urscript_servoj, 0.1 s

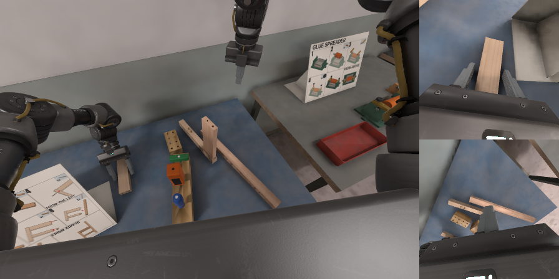R joints 121 14 -125 79 -70 35 -3, 604 -188 317, 0 0 -100, -43 -90 0, 0. L joints 82 25 -137 63 -73 51 133, 414 341 17, -69 -18 -70, -25 97 0, 62. Torso joints 733. Base. Camera 121 -10 657, 55 -8 -83, -14 -99 0
servoj([2.1143, 0.2407, -2.1789, 1.3710, -1.2205, 0.6056, -0.0542]) # right
rq_move(255) # right
servoj([1.4391, 0.4318, -2.3908, 1.0944, -1.2790, 0.8939, 2.3186]) # left
rq_move(111) # left
set_torso([0.733])
set_base([0.000, 0.000, 0.0000])

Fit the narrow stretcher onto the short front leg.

servoj([1.4397, 0.4306, -2.3886, 1.0968, -1.2811, 0.8868, 2.3266]) # left
rq_move(203) # left
set_base([0.000, 0.000, 0.0004])
